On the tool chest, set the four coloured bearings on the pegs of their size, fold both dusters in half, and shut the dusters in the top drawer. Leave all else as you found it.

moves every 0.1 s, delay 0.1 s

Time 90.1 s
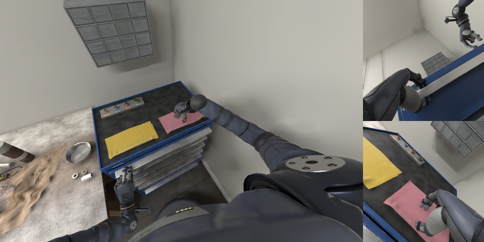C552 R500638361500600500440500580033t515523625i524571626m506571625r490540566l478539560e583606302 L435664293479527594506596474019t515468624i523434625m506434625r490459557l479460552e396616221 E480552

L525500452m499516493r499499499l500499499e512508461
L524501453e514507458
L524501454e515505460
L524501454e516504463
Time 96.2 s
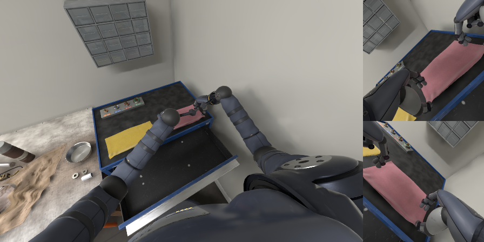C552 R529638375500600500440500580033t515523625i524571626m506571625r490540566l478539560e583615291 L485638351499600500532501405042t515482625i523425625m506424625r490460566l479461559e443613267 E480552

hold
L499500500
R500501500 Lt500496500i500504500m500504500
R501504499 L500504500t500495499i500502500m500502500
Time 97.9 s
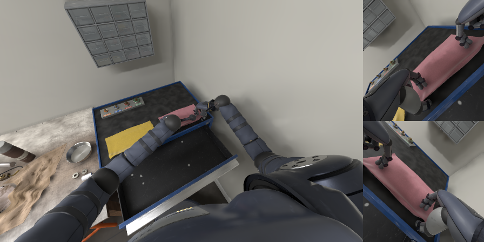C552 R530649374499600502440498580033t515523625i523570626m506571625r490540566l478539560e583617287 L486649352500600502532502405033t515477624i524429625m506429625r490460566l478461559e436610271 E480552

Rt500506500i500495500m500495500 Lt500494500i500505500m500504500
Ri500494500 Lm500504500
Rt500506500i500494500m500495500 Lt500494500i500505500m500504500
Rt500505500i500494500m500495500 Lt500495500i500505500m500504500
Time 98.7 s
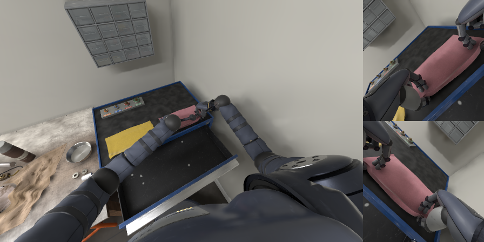C552 R530649374499600502440498580011t515534625i524559626m506560625r490540566l478539560e583617287 L486649352500600502532502405014t515467625i524439626m506438626r490460566l478461559e436610271 E480552

Rt500506500i500494500m500495500 Lt500493500i500506500m500506500
Rt500506499i500493499m500495500 Lt500492499i500506500m500506500
Rt500507499i500493499m500495500 Lt500491499i500506500m500506500
Rt500508499i500493498m500494500 Lt500490499i500507499m500506499
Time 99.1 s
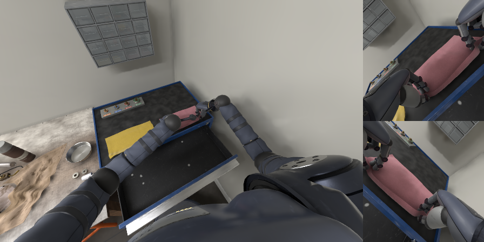C552 R530649374499600502440498580001t516537625i524552626m507555626r490540566l478539560e583617287 L486649352500600502532502405003t515462625i524445626m507444626r490460566l478461559e436610271 E480552

Rt499503499m500494499 Li500507498m500507499
Rt499506498i499497499m500498499 Lt500492497i499505498m499504498
Rt500513496i497494498m499496497r500500499l501500499 Lt501485495i497508497m499509496r500500498l501500499
Rt501519494i496492497m499494496r500500497l501500497 Lt502479493i496510497m499511495r500500497l501500497
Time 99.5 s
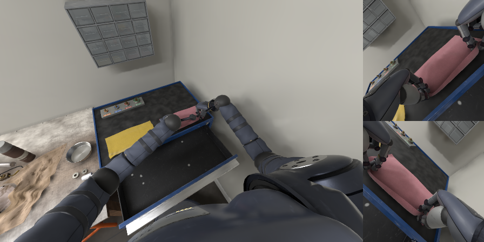C552 R530649374499600502440498580000t516537625i525550626m507552626r490540566l478539560e583617287 L486648352500600502532502405000t514461626i525449626m507446626r490460566l478461559e436610271 E480552

Rt501520493m499493496
Rt501519493i497491496r500500497 Li497510496r500500497
Rr500500497l501500498 Lt502479493m498510495r500500497l500500498
Rl501501498 Lm498511495l501500498
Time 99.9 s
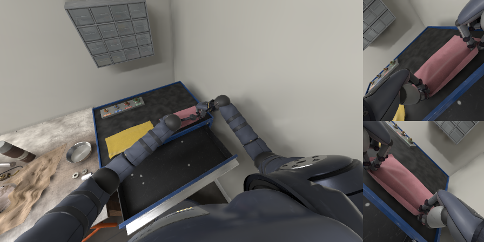C552 R530649374499600502440498580000t516539625i524551626m506552625r490540562l479539557e583617287 L486648352500600502532502405000t514460626i524450626m508447626r490460562l479460556e436610271 E480552

Rr500500497l500500498 Lr500500497l501499498
Rr500500497l500500498 Ll500499498
Rl500500498 Lr500499497l500500498
Ri497490496m499492496r500501498l500501498 Lt502478492i497510496l500500498
R501499501t501519493i497489496l500501498 L499501500t502477492r500499498l500499498e498498501
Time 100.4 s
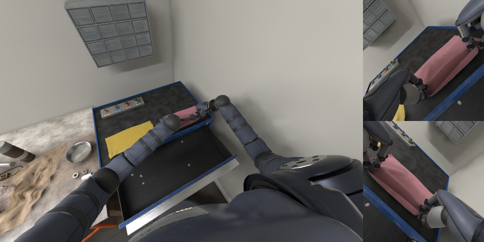C552 R530649374499600502440498580000t516539625i525551626m506552625r490540559l479540553e583617287 L486648352500600502532502405000t514460626i524451625m508448627r490460559l479460553e436610271 E480552

R501496500r499501498 L499497499e495495504
R502490497r499501499l500501499 L500491497r499499499e491492507
R502485493 L502486492m497512494e489490508
R504485483r500502499l500501499 L504485483r500499499e488491505
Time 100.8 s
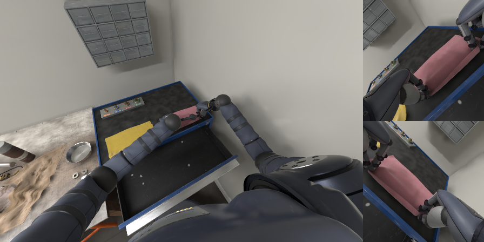C552 R530647373499600501440499580000t515540625i526550626m506552625r490541557l478541552e584617286 L486647350500600501532501405000t515459626i523455624m508447627r490459557l478459551e434608272 E480552

R506488474e511502484 L506488473r500499499e491498499
R508491468499500500500 L508490467499500500500t503478492e494506493
R508492467 L509492466r500499499e497508491
R506494473 L507495473
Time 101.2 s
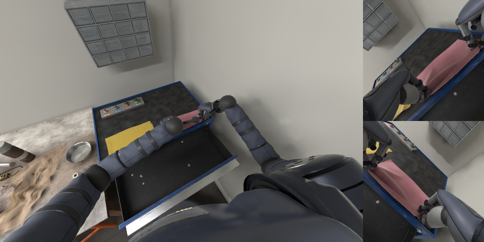C552 R533642363499600501440499580000t515540625i526550626m506552625r490543556l478542551e589617280 L489641340500600501532501405000t513459626i523455624m505447627r490458556l478459551e429607272 E480552

R504497482499500499500 L504497482499500500500
R502499492 L502499491
hold
hold
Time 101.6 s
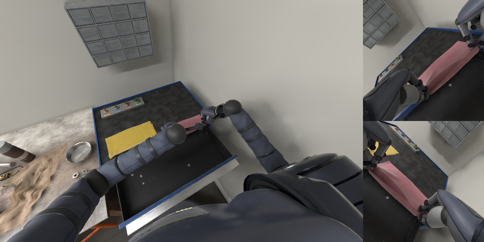C552 R534640355500600501441500580000t515540625i526550626m506552625r490543556l478542551e593617274 L491640332500600500532500405000t513458626i523455624m505447627r490457556l478459551e429609270 E480552

hold
hold
R501504494 L501504494
R502511488 L502511488
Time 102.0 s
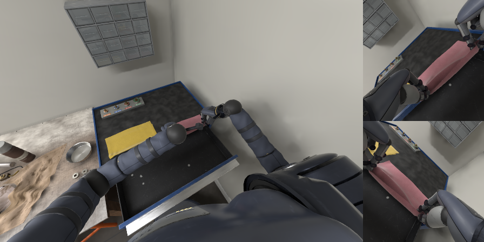C552 R534640355500600500441500580000t515540625i526550626m506552625r490543556l478542551e593617274 L491640332500600500532500405000t513458626i523455624m505447627r490457556l478459551e429609270 E480552

R504520482 L504521482
R506528479 L506529479
R506535481 L506535481e500512485
R506540485 L506539485e501511486
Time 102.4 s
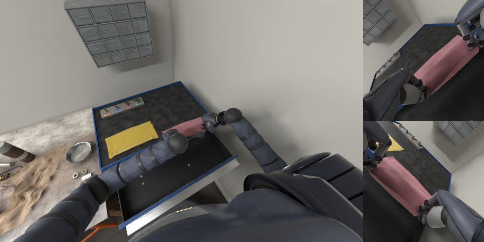C552 R536648348500600500441500580000t515540625i526550626m506552625r490543556l478542551e595618265 L492648325500600500532500405000t513459626i523455624m505447627r490457556l478459551e429614264 E480552

R506541487 L506540487e503511486
R507539487 L506539487e505511486
R509535484 L508535484e506510486
R511530480 L510530480e508509486
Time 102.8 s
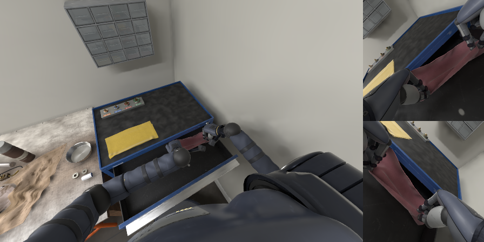C552 R539665342500600500441500580000t515540625i526550626m506552625r490543556l478542551e595619255 L495665319500600500532500405000t513458626i523455624m505447627r490457556l478459551e430618258 E480552

R512522477 L512522476e508509487
R513516475 L514516475
R513511475 L514511475
R513507477 L513507476
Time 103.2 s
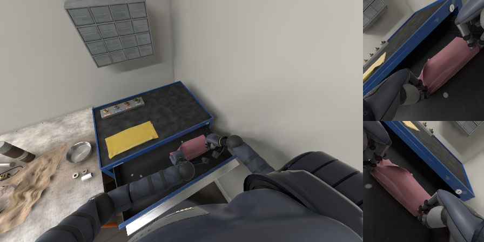C552 R544676332500600500441500580000t515540625i526550626m506552625r490543556l478542551e597617245 L500675309500600500532500405000t513458626i523455624m505447627r490457556l478459551e433622253 E480552

R510504482 L509504482
R506502488 L506503488
R503502494 L503502494
hold
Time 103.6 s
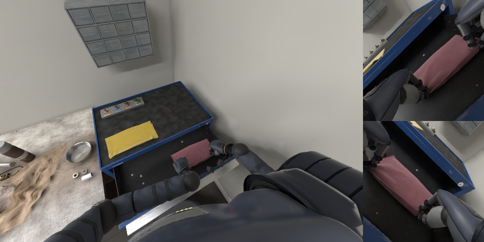C552 R548678324500600500441500580000t515540625i526550626m506552625r490543556l478542551e601614237 L504678301500600500532500405000t513458626i523455624m505447627r490457556l478459551e436625249 E480552

hold
hold
hold
hold
R500499499i495491496 L500499499m500512494
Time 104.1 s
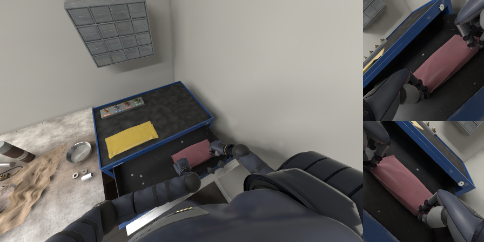C552 R548678324500600500441500580000t515540625i526550626m506552625r490543556l478542551e601613237 L505678301500600500532500405000t513458626i523455624m505447627r490457556l478459551e436625248 E480552

Rt501510496i497497499m500499498r500499502l500499501 Lt503488496i500498500m501505496r500501502l500500501
R501498498t500495499i499509500m500510500r500499504l501498505 L501499497t502506499i502486502m501492498r500502507l500501503
R502498496t500484500i500518500m500518501r500497507l501498508 L502498496t501517499i501478502m500485499r500502506l501502507
R502498496t500481500i499518499m500518501r500498508 L502498496t501519499i501478501m499483499
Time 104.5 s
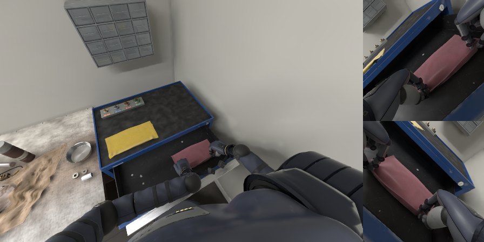C552 R549677323500600500441500580001t515539624i524554626m506557624r490542559l478540554e601613236 L505677300500600500532500405000t514459625i524448625m507443625r490459560l478459553e436625248 E480552

R502498496i499514499m500511500r500499505 L502498496t500516500i499483500m499488500r500500502l500501504
R502498496t500494500r500500502l500500502 L502499496t500507500i499492500m500495500r500500502l500500502
R502498496t500499500i500502500r500500501e500498495 L502498497i500498500l500500502e501499502
R502494497r500500501e501498495 L502493497i500501500r500500502e500498503
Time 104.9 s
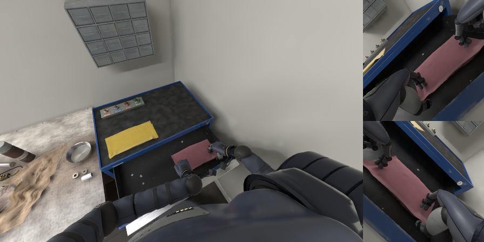C552 R549677321500600500441500580034t515522624i523571625m506571625r490540565l479539559e602612235 L506677298500600500532500405034t515477625i523428626m506429625r490459563l479461559e437625247 E480552

R501487498e503497497 L501487497m500501500r500500502e499499503
R497478500e503497500 L497478500e496498504
R491470504 L491470504e492496507
R481465511 L481465511e485493510
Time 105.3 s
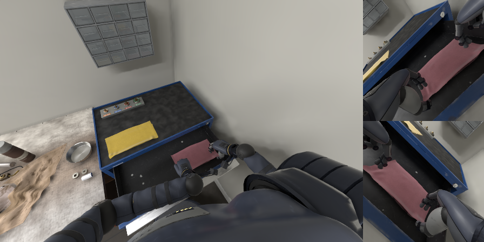C552 R549670321500600500441500580034t515523624i524571625m506571625r490540566l479539560e603611233 L505669298500600500532500405033t515477625i524429626m506429625r490459565l479461560e436625249 E480552

R472463516 L472464517e478490511
R465464518 L465465519e473488511
R460467518 L461468517e469488508
R455472513 L456472513e464488502
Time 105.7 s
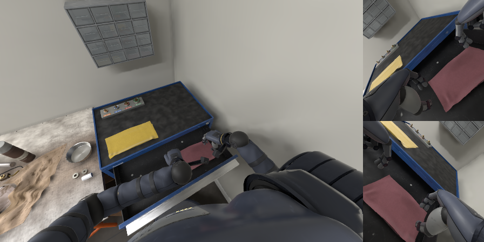C552 R537654327500600500441500580034t515523624i524571625m506571625r490540566l479539560e599616243 L493654304500600500532500405033t515477625i524429626m506429625r490459566l479461560e427621253 E480552

R452476509 L452476509e460487496
R449479507 L449479507e458485492
R448480507 L448481507e458483489
R447483507 L447483507e459482486
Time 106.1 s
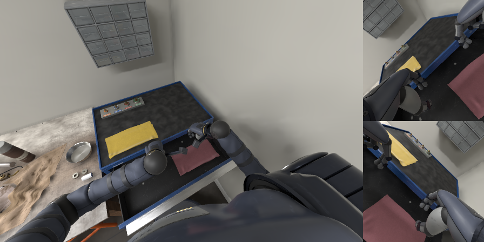C552 R515644332500600500441500580034t515523624i524571625m506571625r490540566l479539560e584625259 L472644309500600500532500405033t515477625i524429626m506429625r490459566l479461560e410615252 E480552

R447486506 L447486507e460480483
R447490505 L447491505e461479478
R445494505e460500525 L446495505e463478474
R444497504e471493534 L445497504e465477472
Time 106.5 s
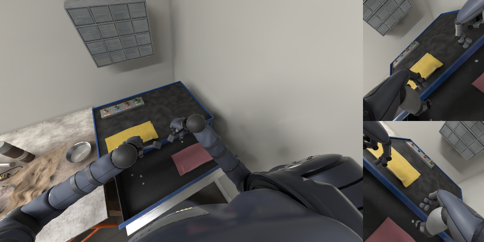C552 R492639335500600500441500580034t515523624i524571625m506571625r490540566l479539560e564629271 L449639312500600500532500405033t515477625i524429626m506429625r490459566l479461560e392606245 E480552

R445499504e478488540 L444499505e468475472
R447500505500500501500e478484541 L446499505
R449499505e477481539 L449499505
R460499503e481483530 L460499503
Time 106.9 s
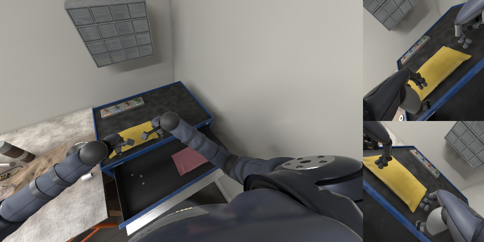C552 R468638337501600500441500580034t515523624i524571625m506571625r490540566l479539560e552624288 L425638314500600500532500405033t515477625i524429626m506429625r490459566l479461560e378596233 E480552

R473499502e487487520 L473499502
R488500501e495493510 L487500500
R498500500 L497500500
hold
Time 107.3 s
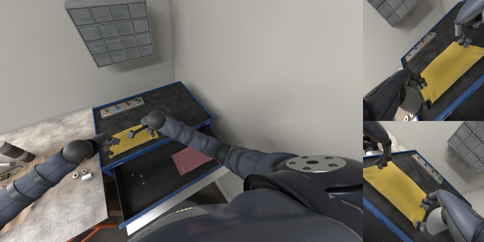C552 R459638338500600500441500580034t515523624i524571625m506571625r490540566l479539560e546619298 L415638315500600500532500405033t515477625i524429626m506429625r490459566l479461560e374590227 E480552

hold
R500505499 L500504499
R499510499 L499510498
R499516498501500500500 L499516497501500500500
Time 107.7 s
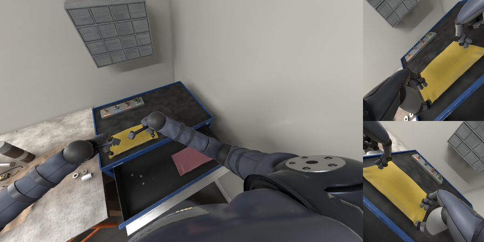C552 R458640338500600500441500580034t515523624i524571625m506571625r490540566l479539560e546619297 L415639315500600500532500405033t515477625i524429626m506429625r490459566l479461560e373590227 E480552

R500519498501500501500 L500519498
R501519498 L500519498
R500516499 L500515499
R499511500 L500511500
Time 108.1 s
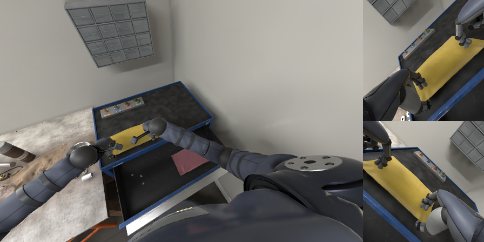C552 R458647337499600501441499580034t515523624i524571625m506571625r490540566l479539560e547621294 L414647314500600501532501405033t515477625i524429626m506429625r490459566l479461560e374593225 E480552

R500507500 L500507500
L500503500
Lm500499500
Rm500500501
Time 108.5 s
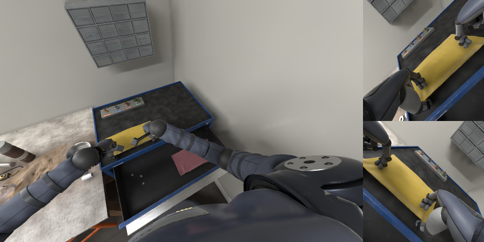C552 R458649338499600501441498580033t515523624i524571625m506571625r490540566l479539560e548621294 L414649315500600501532501405033t515477625i524429625m506430625r490459566l479461560e375594224 E480552

Ri500499500
Rt500504500i500496500m500497500 Lt500495500i500504500m500504500
Rt500505500i500495500m500495500 Lt500494500i500505500
Ri500495500m500495500 Li500505500m500505500
Rt500505500i500495500m500495500 Lt500494500i500505500m500505500
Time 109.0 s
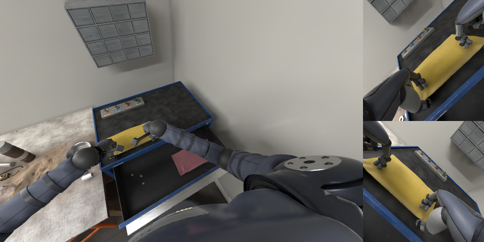C552 R458649338499600501441498580027t515525624i524568625m506568625r490540566l479539560e548621293 L414649315500600501532501405026t515474625i524433625m506433625r490459566l479461560e375594224 E480552

Rt500505500i500495500m500495500 Lt500494500i500505500m500505500
Rt500505500i500495500m500495500 Li500505500m500505500
Rt500505500i500495500m500495500 Lt500494499i500506500m500505500
Rt500506500i500495500m500495500 Lt500494499i500506500m500505500
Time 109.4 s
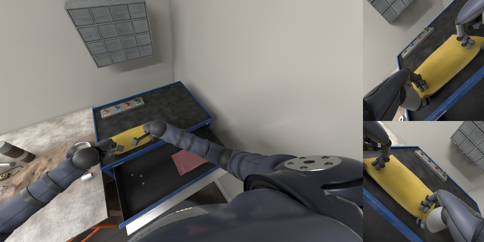C552 R458649337499600501441498580017t515530625i524562625m506562625r490540566l479539560e548621294 L414649315500600501532501405015t515469625i524438626m506438625r490459566l479461560e375594225 E480552

Rt500506500i500495500m500495500 Lt500494500i500506500m500505500
R500503500t500507499i500495500m500495500 Lt500495500i500506500m500505500
Rt500508499i500494500m500495500 Lt500495500i500507500m500505500
Rt500508499i500493499m500495500 Lt500493499i500508499m500505500
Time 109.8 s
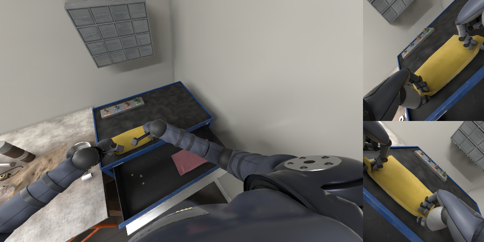C552 R458649338499600501441498580008t515534625i524557626m506556625r490540566l479539560e548621294 L414649315500600502532502405006t515464625i524443627m506444626r490459566l479461560e375594225 E480552

Ri500493500m500495500 Lt500492499i499509498m500506500
Rt500505500i500494499m500495500 L500503499t500491499i499505498m500506499
Rt500506500i500494499m500495500 Lt500496499m500504500
Rt500506499i499497499m500499499 Lt500489497i499505498m499504498l500500499
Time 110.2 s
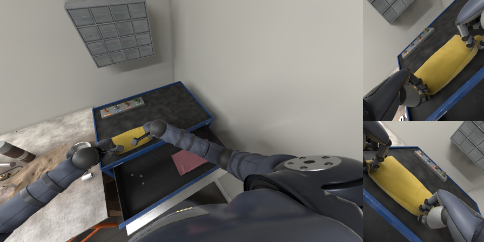C552 R458649338498600501441498580000t515538625i525551626m506551626r490540566l479539560e548621293 L414649315500600502532502405000t515463626i524448626m507448626r490459566l479461560e375594224 E480552

Rt501510497i498495498m500496498r500500499l500500499 Lt501484494i498508497m499507496r500500497l500500497
Rt501517494i497492497m499492496r500500497l500500497 Lt501480493i497510497m499509495l501500497
Rt502520493i497492497m499491496l501500497
Rm499491496r500500497 Lr500500497l501499498
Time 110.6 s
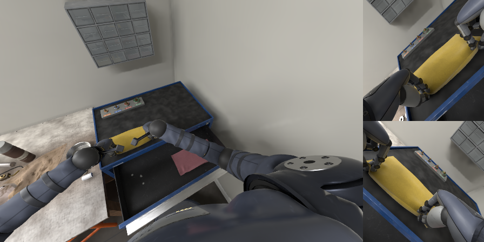C552 R458649337499600501441498580000t515538626i524549625m506550626r490540564l478539558e548621293 L414649315500600502532502405000t516462626i524449626m507448626r490459563l479461557e375594225 E480552

Rr500500497l501501498 Ll500500498
Ri498492497l501500498 Lr500500497l500500498
Rr500500497l500500498 Lr500500497l500500498
Rr500500497l500500498 Ll500499498
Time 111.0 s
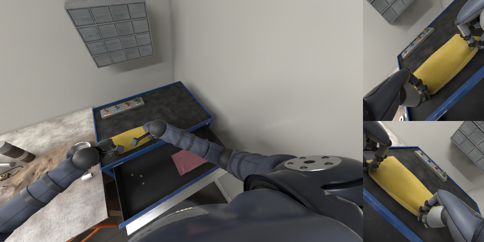C552 R458649337499600501441498580000t515538626i524549625m507550626r490540561l479540555e548621294 L414649315500600502532502405000t516462626i524450626m507448626r490460560l479460555e375594225 E480552

Rl500500498 Lr500499497l500499498
Rr500501498l500501498 Lt501480493l500499498
R501500500t502521492r500501498l500501498 L500500499t501479492i497509496
R501496499 L500496498r499499499l500499499
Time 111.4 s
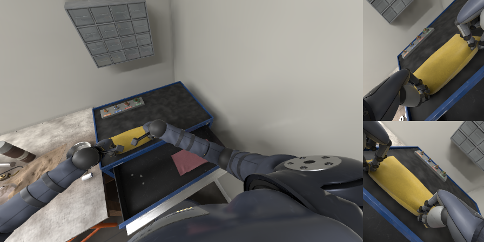C552 R458649337499600501441498580000t515538626i524549625m507550626r490540558l479540553e548621294 L414649315500600501532502405000t516462626i524450626m507448626r491459557l479459552e375594225 E480552

R502490497i497491496r499501499l500501499 L502490496l500499499
R505485493m498491495l500501499 L505485493r499499499
R512486486r500502499 L511485486r500499499
R518488479 L517487479
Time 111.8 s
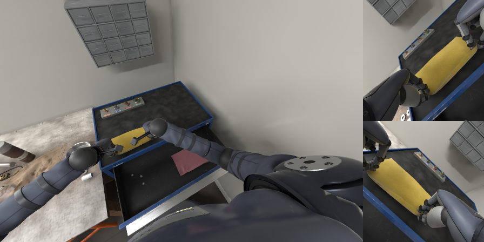C552 R460644335499600501441499580000t515539625i526549625m506550626r490541557l478542551e549621293 L416644312500600501532501405000t515461625i524449626m507448626r490458556l478458551e374593223 E480552

R521490474 L521490474
R522492473499500499500 L523493473499500500500
R518495478r499501500 L518495478
R512497485e511501497 L512497486e500500500
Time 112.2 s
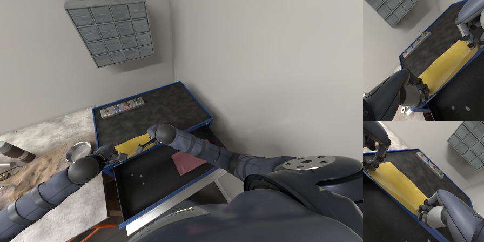C552 R468640324499600501441499580000t515540625i526549625m505550625r490543556l478542551e555623289 L425640301500600501532501405000t515461625i524449626m507448626r490457556l478458551e374593220 E480552

R505499493 L506499493
hold
L500500500499500500500
R500500500i495491497
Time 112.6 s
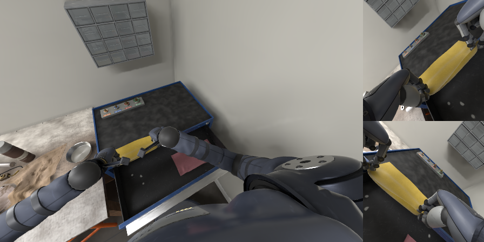C552 R471640321500600500441500580000t515540625i526549625m505550625r490543556l478542551e558624288 L427640298500600500532500405000t515461625i524449626m507448626r490457556l478458551e374593220 E480552

L500500500
hold
Ri497490496
hold
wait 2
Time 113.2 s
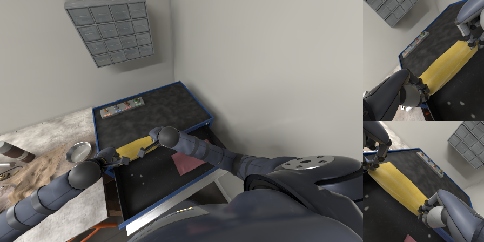C552 R471640321500600500441500580000t515540625i525550626m505550625r490543556l478542551e558624288 L427640298500600500532500405000t515461625i524449626m507448626r490457556l478458551e374593220 E480552

R504505496 L504505496
R508511491 L508511491
R512520485 L512520486
R514528482 L513528483
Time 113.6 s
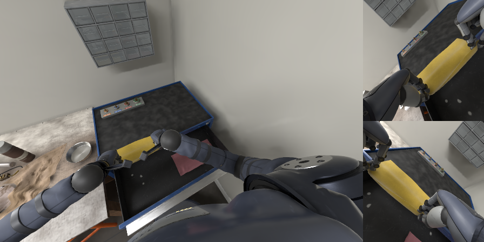C552 R473643319500600500441500580000t515540625i525550626m505550625r490543556l478542551e561624286 L429643296500600500532500405000t515461625i524449626m507448626r490457556l478458551e375594219 E480552

R511536483 L511536483
R508540487 L508539486
R507540488 L507540488
R507539487 L507539487e509511492
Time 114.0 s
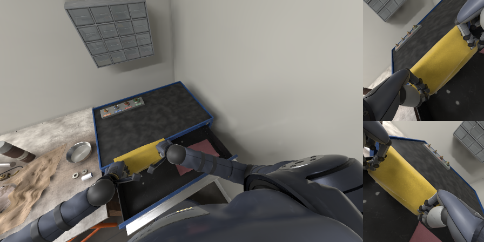C552 R477659312500600500441500580000t515540625i525550626m505550625r490543556l478542551e569626278 L433659289500600500532500405000t515461625i524449626m507448626r490457556l478458551e379600214 E480552

R509535484 L509535484e508509491
R511530481 L511530480e509509489
R513522477 L513522477e508508488
R513516475 L513516475
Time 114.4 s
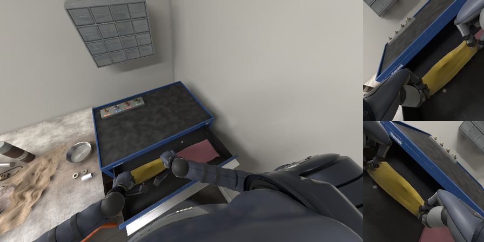C552 R481673305500600500441500580000t515540625i525550626m505550625r490543556l478542551e575627269 L437673281500600500532500405000t515461625i524449626m507448626r490457556l478458551e383604210 E480552

R513511475e515497485 L513511475
R513507476e514496487 L512507476
R510504482 L510504482
R507503488 L507503488
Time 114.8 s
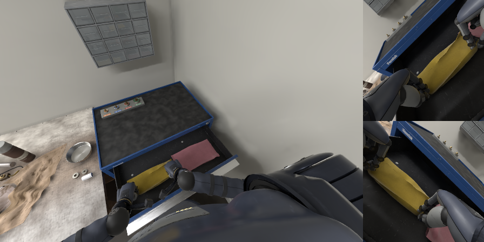C552 R487678294500600500441500580000t515540625i525550626m505550625r490543556l478542551e581626263 L443677271500600500532500405000t515461625i524449626m507448626r490457556l478458551e385607204 E480552

R503502495
hold
R499500500 L500500500
L500500500
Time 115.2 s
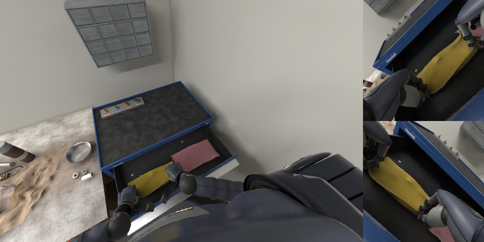C552 R488678292500600500441500580000t515540625i525550626m505550625r490543556l478542551e583625260 L444678269500600500532500405000t515461625i524449626m507448626r490457556l478458551e386607202 E480552

hold
hold
R501499500 L500500499
R501499499t501512495i498496498m501498497r500499501l500499501 L501499499t501487495i499505498m499504497r500500502l500501501
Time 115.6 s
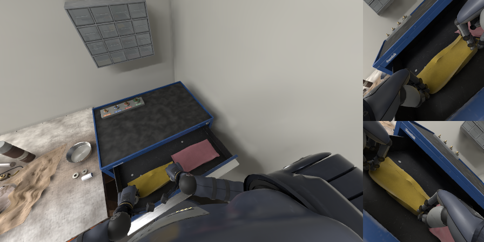C552 R488678292500600500441500580000t515540625i525550626m505550625r490543556l478542551e583625260 L444678269500600500532500405000t515461625i524449626m507448626r490457556l478458551e386607202 E480552

R502499497t500497499i500510501m501510500r500498506l501498503 L501498497t500500498i500494500m499494499r500501504l501503503
R502498496t500485499i500518500m501518500l500499505 L502498496t500511499i500486500m499486499r500502508l501502507
R502498496t500481500i499515499m500517500l501498507 L502499496t500513500i500484500m500485500r500501505l500501505
R502499496t500485500i499514499m500513500r500500502 L502499496t500513500l500500503
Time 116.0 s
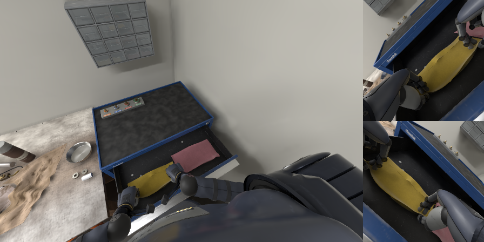C552 R488677291500600500441500580014t515533624i525561626m507562625r490541561l478540555e584625260 L444677268500600500532500405010t515465624i524441626m506439625r490459562l479461556e386607202 E480552

R502499496i499507500r500500502 L502498496t500506500m500496500r500500502l500500502
R502497497r500500502 L502497496t500501500i500499500
R502492497r500500502l500500501 L502493497r500500502
R502486498 L502487497r500500502l501500501
